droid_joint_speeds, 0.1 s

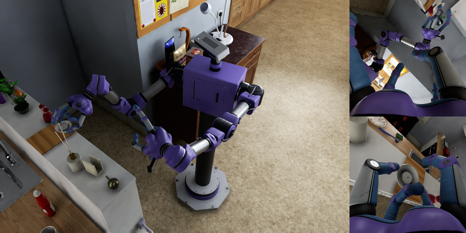R joints 58 28 95 52 -120 142, 759 -505 95, 80 -28 -54, -33 -94 -1, 72, tips 0 -44 178, 64 0 180, 1 47 180, 26 0 113. L joints 90 -9 28 -154 142 -30, 670 -93 165, -37 -88 -29, 92 -39 0, 40, tips 0 30 179, 140 0 161, 0 -30 179, -140 0 161. Camera 1283 409 1055, -62 -34 -71, -47 88 -1

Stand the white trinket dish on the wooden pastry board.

[0.19, -0.19, -0.55, -1.01, 0.30, 0.14, 0.71, 0.000, 0.000, 0.000, 0.000, 0.000, 0.000, 0.000, 0.000, 0.000, 0.000, 0.000, 0.000, 0.00, 0.00, 0.01, 0.00, 0.00, 0.00, 0.80, 0.000, 0.000, 0.000, 0.000, 0.000, 0.000, 0.000, 0.000, 0.000, 0.000, 0.000, 0.000]
